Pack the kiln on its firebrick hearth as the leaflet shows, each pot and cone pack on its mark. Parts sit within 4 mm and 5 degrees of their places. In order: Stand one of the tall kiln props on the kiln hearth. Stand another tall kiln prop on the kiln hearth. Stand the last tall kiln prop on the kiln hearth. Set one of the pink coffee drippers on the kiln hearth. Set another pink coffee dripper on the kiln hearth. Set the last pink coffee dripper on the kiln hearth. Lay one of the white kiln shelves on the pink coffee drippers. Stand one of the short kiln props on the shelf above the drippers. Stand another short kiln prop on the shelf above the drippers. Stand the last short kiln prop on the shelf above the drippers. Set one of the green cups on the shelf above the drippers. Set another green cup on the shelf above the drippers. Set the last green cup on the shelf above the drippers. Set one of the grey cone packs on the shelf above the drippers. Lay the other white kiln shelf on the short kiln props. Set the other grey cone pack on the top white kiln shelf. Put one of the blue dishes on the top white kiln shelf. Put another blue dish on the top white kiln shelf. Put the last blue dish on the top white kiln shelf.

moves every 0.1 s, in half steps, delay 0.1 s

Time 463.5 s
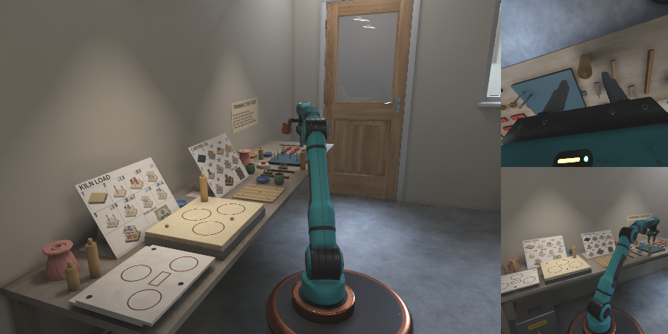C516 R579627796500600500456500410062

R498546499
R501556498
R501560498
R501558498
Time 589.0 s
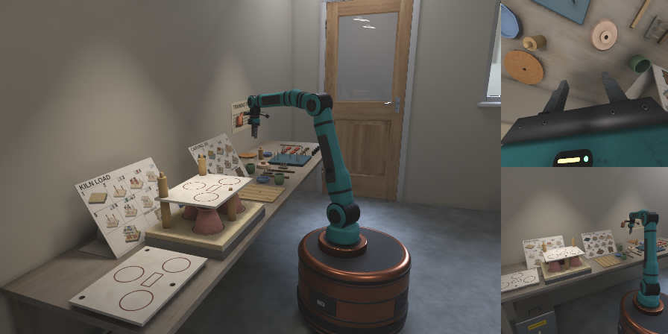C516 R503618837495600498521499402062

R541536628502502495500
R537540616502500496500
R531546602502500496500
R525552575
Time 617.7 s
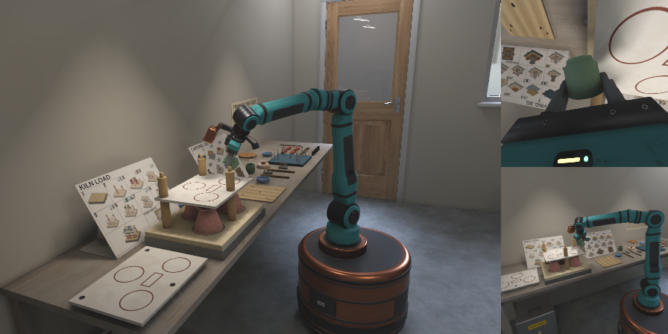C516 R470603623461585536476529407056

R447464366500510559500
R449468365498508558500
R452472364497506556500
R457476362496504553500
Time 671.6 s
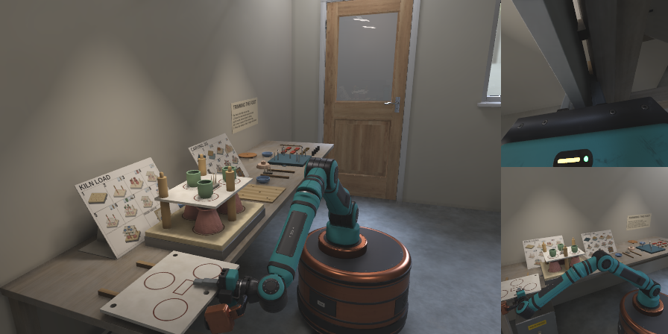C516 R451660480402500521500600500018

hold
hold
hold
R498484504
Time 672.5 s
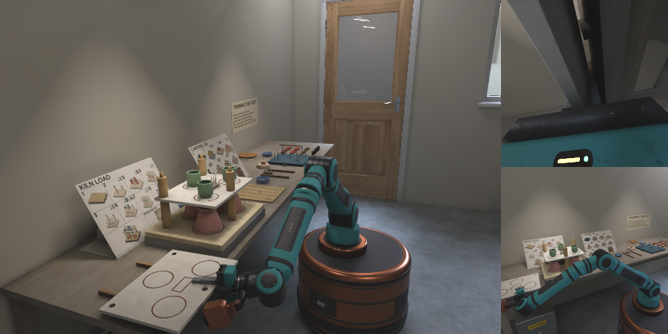C516 R450656480402505521505600500010

R499378526
R497370536501500513500
R496362547500500515500
R496366553501500518500
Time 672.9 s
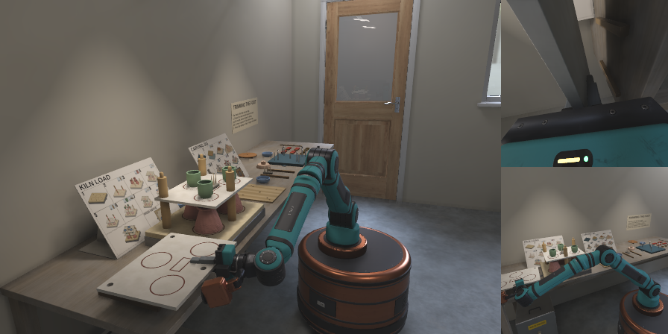C516 R450639483402504521505600500010

R496372557
R499374561
R502376569
R503380576
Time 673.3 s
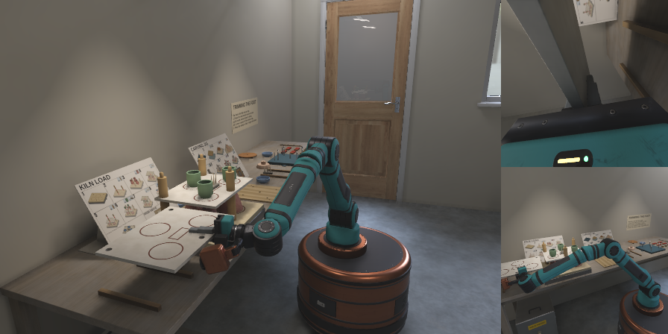C516 R449619492402501521501600501010

R505388586499500513500
R510396595
R517410602
R523420609
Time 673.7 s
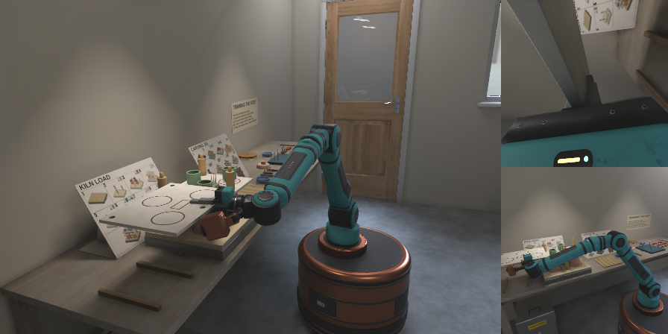C516 R449602506402500520500600500010

R524432616
R526442622
R527450624
R527454624
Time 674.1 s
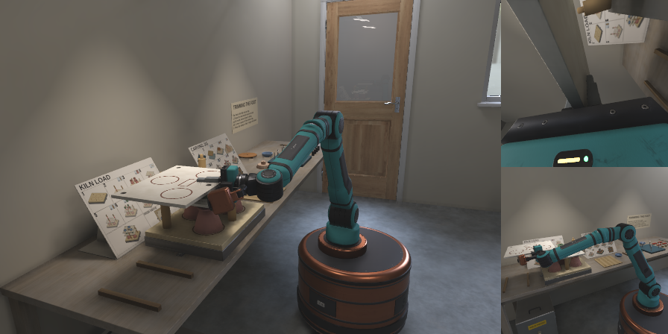C516 R453592524402500520500600500010

R526456626
R525458628
R526462626
R526464626500500509500
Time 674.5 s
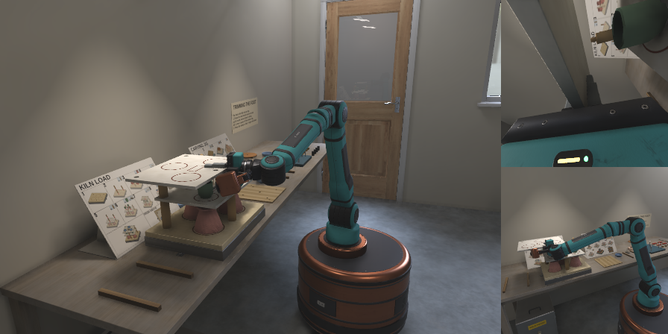C516 R457586545402500520500600500010

R525468628
R526472626
R524476621
R523484609
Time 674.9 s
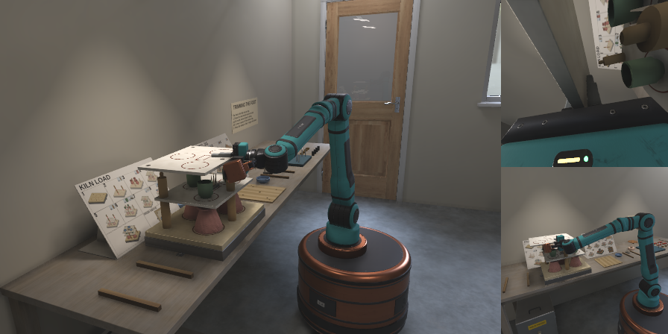C516 R461582566402500519500600500010

R519498594
R515512577
R511526553
R506532531
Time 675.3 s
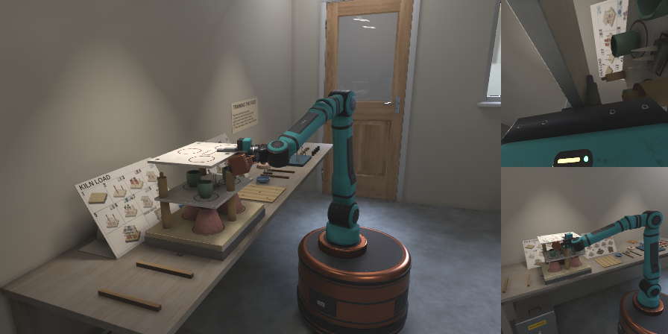C516 R464583583402500520500600500010

R504530515
R502522505
hold
hold
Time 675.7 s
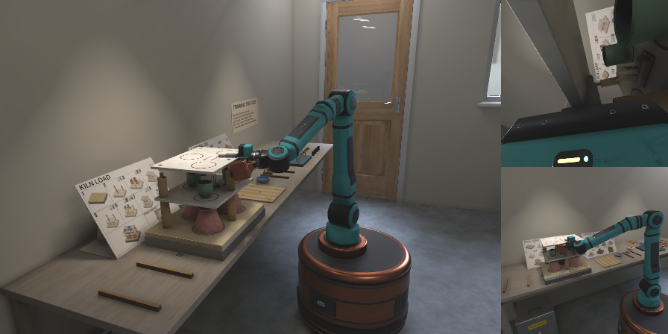C516 R465590586402500520500600500010

hold
R503488503
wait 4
R501486503
hold
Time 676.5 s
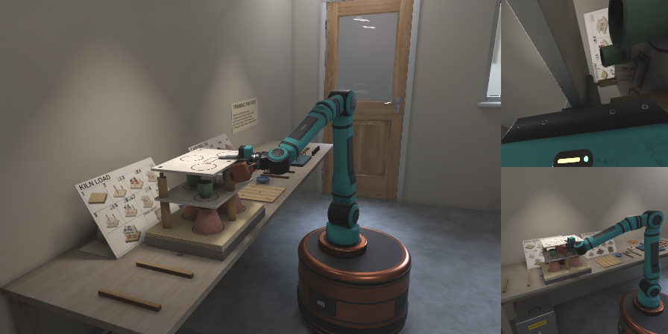C516 R465591586402500520500600500010

R503486503
R504486502
hold
hold
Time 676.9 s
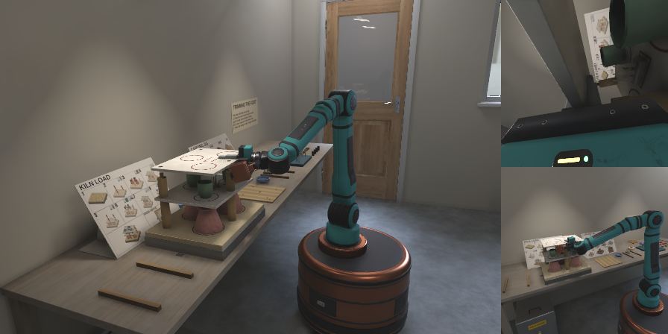C516 R465591586402500520500600500010

hold
R504498502502500510500
R504508502
R504518502
R504520502
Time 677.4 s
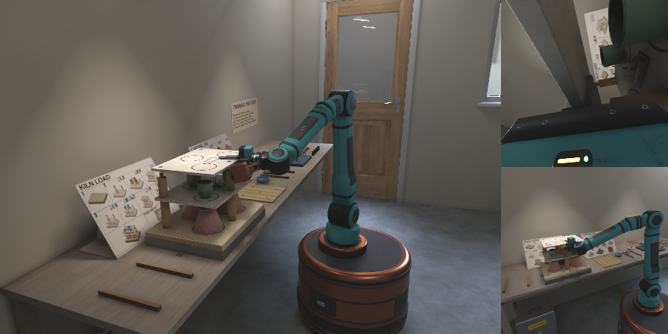C516 R465591586402500520500600500010

R503516503
R503514503
R501510503
R501506503
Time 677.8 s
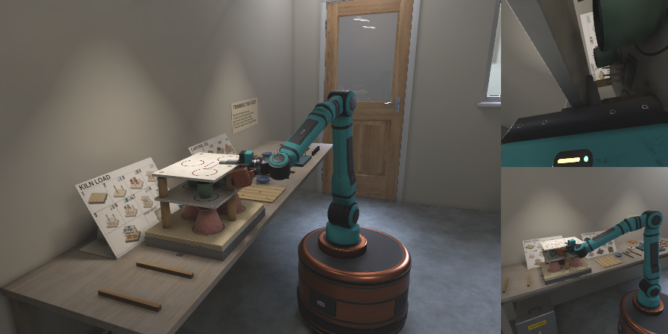C516 R465596586402500520500600500010

R502500501
hold
hold
R501490503
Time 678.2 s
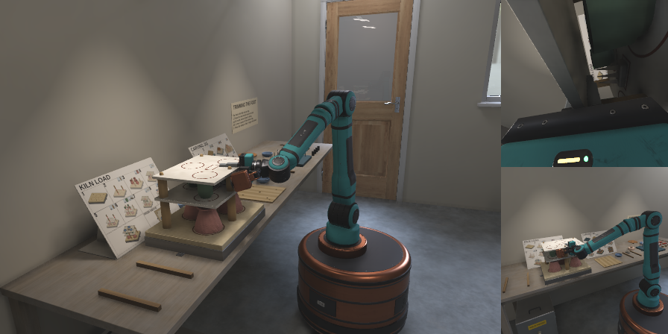C516 R465599586402500520500600500010

hold
hold
R501496503500500500513
hold
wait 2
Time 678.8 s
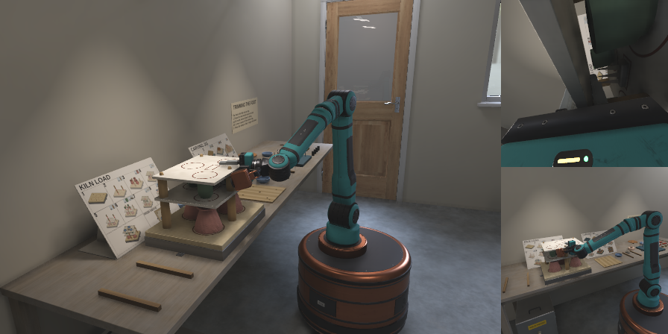C516 R465598586402501520501600500023

R502502501501500503500
hold
hold
hold
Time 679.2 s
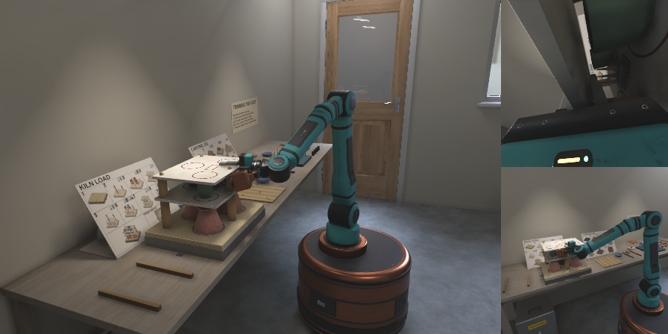C516 R465599586402500520500600500023

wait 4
R502500501
hold
hold
hold
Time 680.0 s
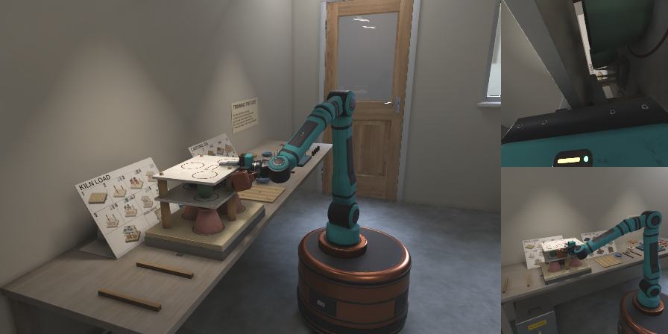C516 R465599586402500520500600500023

hold
R515498500
R532498497
R556498493
R574496487
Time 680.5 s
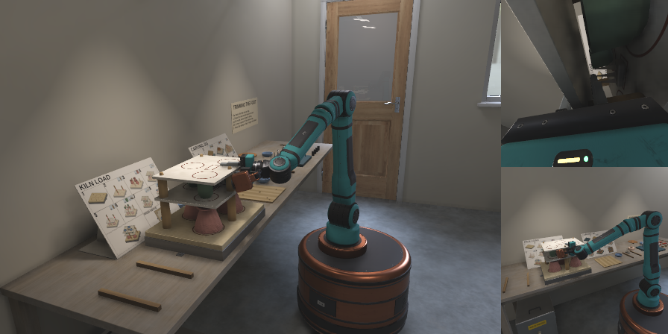C516 R467599586402500520500600500023

R589496483
R598496483
R598490487
R590480495
